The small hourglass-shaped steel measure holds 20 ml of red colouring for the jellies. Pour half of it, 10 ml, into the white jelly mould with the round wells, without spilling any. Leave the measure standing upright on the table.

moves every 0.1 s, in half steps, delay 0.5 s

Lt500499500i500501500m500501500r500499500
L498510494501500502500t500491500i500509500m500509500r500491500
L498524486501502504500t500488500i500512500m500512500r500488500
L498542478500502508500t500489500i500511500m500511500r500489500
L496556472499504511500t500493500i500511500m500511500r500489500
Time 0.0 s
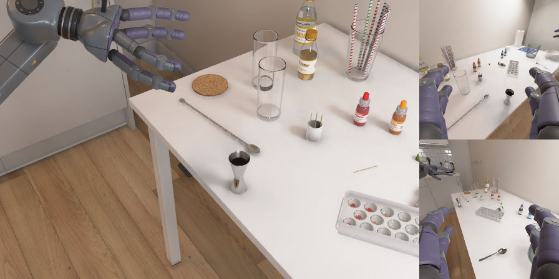C542 R595612290491523597600499510151t522413676i522587676m478587676r478413676e501619189 L481611437596526496495503400152t522588676i522412676m478412676r478588676e359635362

L497566468499506513500t500495500i500511500m500511500r500489500
L500576463501506516500t500495500i500511500m500511500r500489500
L505580461501506518500t500494500i500511500m500511500r500489500
L509582460502506520500t500493500i500511500m500511500r500489500e488496489
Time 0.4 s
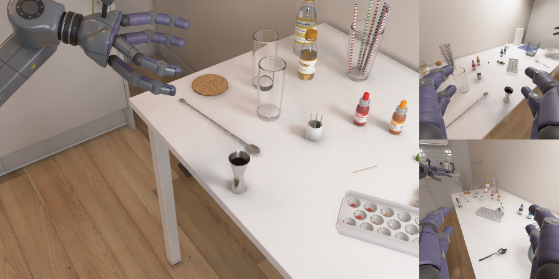C542 R595612290491523597600499510151t522413676i522587676m478587676r478413676e501619189 L481616435595530495494503400132t522576676i522424676m478424676r478576676e358635360

L514582463502506520500t500492500i500511500m500511500r500489500
L524578466500508523500t500491500i500512500m500512500r500488500
L529572471501508525500t500491500i500512500m500512500r500488500
L533560478502506522500t500491500i500512500m500512500r500488500
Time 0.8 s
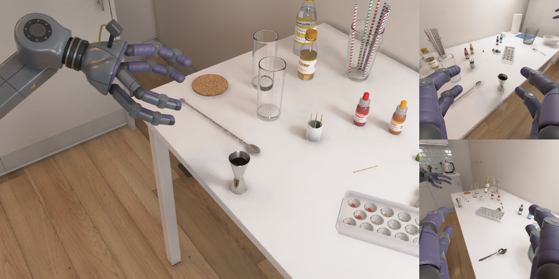C542 R595612290491523597600499510151t522413676i522587676m478587676r478413676e501619189 L481632427591540491489503401112t522568676i522438676m478438676r478562676e353634356

L533548484501506518500t500491500i500505500m500505500r500495500
L528532490501506516500t500491500i500505500m500505500r500495500
L519518494501504510500t500489500i500504500m500504500r500496500e517500522
Lt500497499i500506499m500506499r500494499e510504505
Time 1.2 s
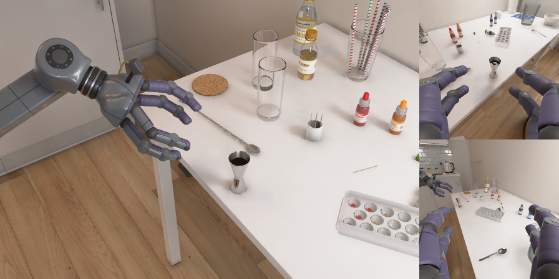C542 R595612290491523597600499510151t522413676i522587676m478587676r478413676e501619189 L485650419583555487484501401087t522557676i522452676m478452676r478548676e353633358

Lt500486498i500523495m500523495r500477495
Lt500497499i500504499m500504499r500496499
Lt500500501i500499501m500499501r500501501
L506506498t500497501i500496502m500496502r500504502
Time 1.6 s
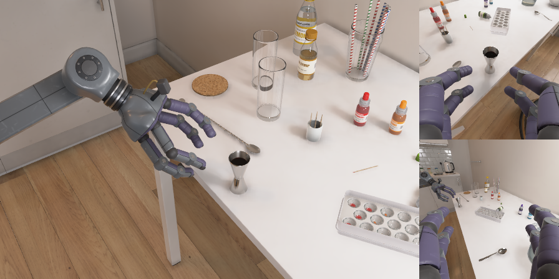C542 R595612290491523597600499510151t522413676i522587676m478587676r478413676e501619189 L491658416575564484480500402067t522545676i522459676m478459676r478541676e356632366

L517514495t500496500i500501501m500501501r500499501
L529522494t500495500
L535528492t500495500
L537530491t500499500
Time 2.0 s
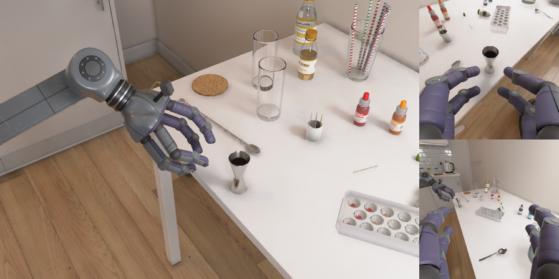C542 R595612290491523597600499510151t522413676i522587676m478587676r478413676e501619189 L491658416575564484480500402051t522539675i522469675m478469675r478531675e356632366

L537530491t500497499i500506499m500506499r500494499
L533524493t500499500i500500501m500500501r500500501
L527520494t500495499i500505499m500505499r500495499
L522514496t500499501i500497501m500497501r500503501e520508496
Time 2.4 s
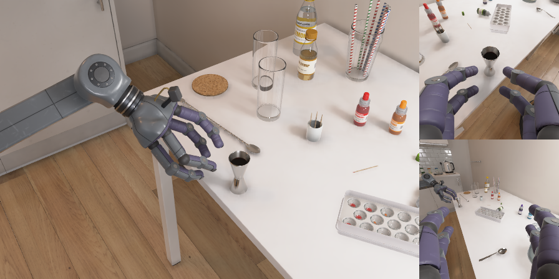C542 R595612290491523597600499510151t522413676i522587676m478587676r478413676e501619189 L497663415575564484479500402045t522534676i522469676m478469676r478531676e360634366

L513508496
L508504498
hold
hold
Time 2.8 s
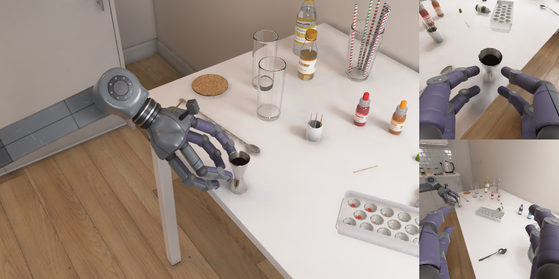C542 R595612290491523597600499510151t522413676i522587676m478587676r478413676e501619189 L504668413575564484479500402040t522531675i522472676m478472676r478528676e365636367

Lt500494500i500506500m500506500r500494500
hold
Lt500494500i500506500m500506500r500494500
Lt500494500i500506500m500506500r500494500
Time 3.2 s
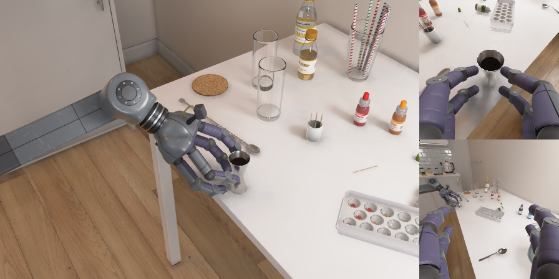C542 R595612290491523597600499510151t522413676i522587676m478587676r478413676e501619189 L506670413575564484480500402042t522531676i522470676m478470676r478530676e367637367

Lt500494500i500506500m500506500r500494500
Lt500494500i500506500m500506500r500494500
Lt500499499i500501499m500506499r500494499
Lt500500499m500506500r500494500
Lm500506500r500494500
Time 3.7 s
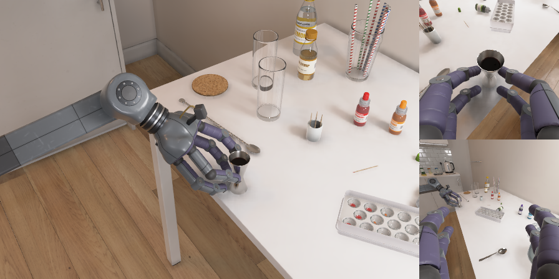C542 R595612290491523597600499510151t522413676i522587676m478587676r478413676e501619189 L506670413575564484480500402029t522524676i522476676m478476676r478524676e367637367

Lm500505500r500495500
Lm500506500r500494500
Lm500506500r500494500
Lm500506500r500494500
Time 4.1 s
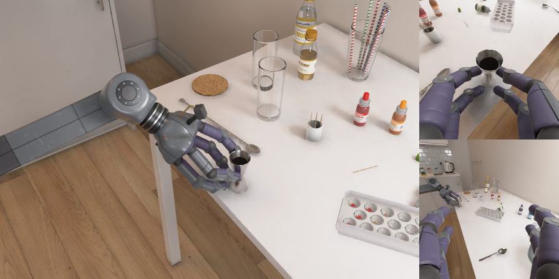C542 R595612290491523597600499510151t522413676i522587676m478587676r478413676e501619189 L506670413575564484480500402025t522521677i522477677m478483676r478517676e367637367

Lt500496499i500505499m500503498r500497498
Lt500493498i500510497m500507496r500493496
Lt500494498i500508497m500505496r500495496
L500498500t500494498i500508497m500506497r500494497
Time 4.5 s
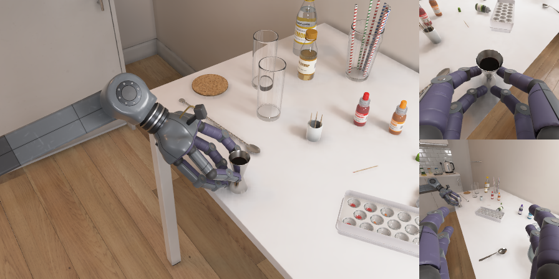C542 R595612290491523597600499510151t522413676i522587676m478587676r478413676e501619189 L506670413575564484480500402026t522522676i522477676m478490676r478510676e367637367

L500492500i500508498
L502484499
L504476499t500493498i500509498m500506498r500493498
L508470498i500509497m500507498
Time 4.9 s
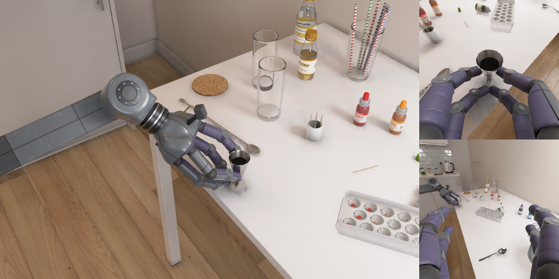C542 R595612290491523597600499510151t522413676i522587676m478587676r478413676e501619189 L506670413575564484480500402023t522521676i522478676m478492675r478508675e367637367

L513466494i500510497m500507497r500493497
L520468490i500511496m500508496r500492496e515502510
L522476490t500492497i500513496m500510496r500491496e519504507
L521486492t500491496i500514495m500511495r500489495
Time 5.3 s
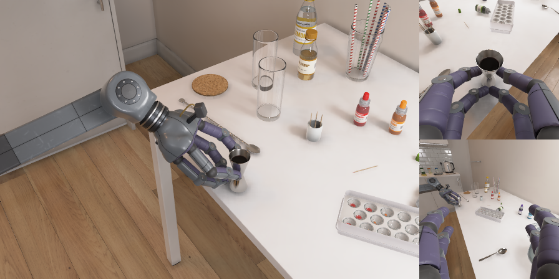C542 R595612290491523597600499510151t522413676i522587676m478587676r478413676e501619189 L507667413575564484480500402023t522521676i522478676m478492675r478508675e367636368

Lt500489496i500515494m500512494r500488494
L502498499i500516494m500514494r500487494
Lt500489496
hold
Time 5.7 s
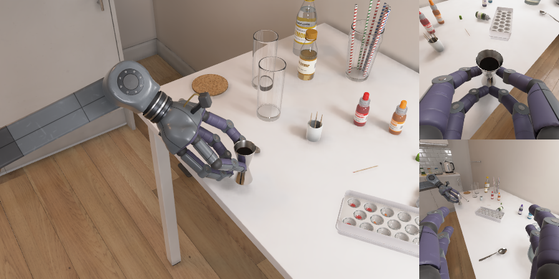C542 R595612290491523597600499510151t522413676i522587676m478587676r478413676e501619189 L510661411575564484480500402023t522520676i522479676m478492675r478507675e370636370

hold
hold
hold
hold
